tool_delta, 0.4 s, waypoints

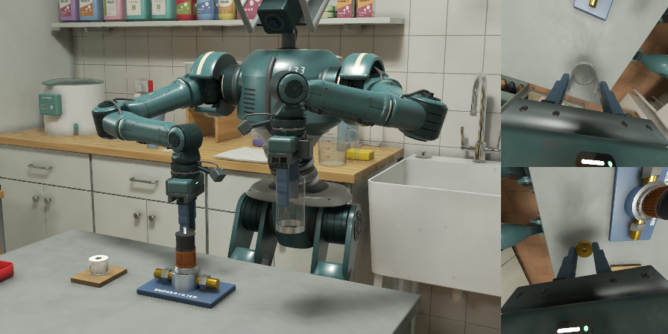R -145 428 1411, 0 100 0, -27 0 -96, 29. L 72 301 1203, 1 100 0, 34 0 94, 56. Base. Camera 528, 0 20 98, 100 0 0

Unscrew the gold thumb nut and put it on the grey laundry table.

R499499575499499524471 L500500500500500500490 B500500500
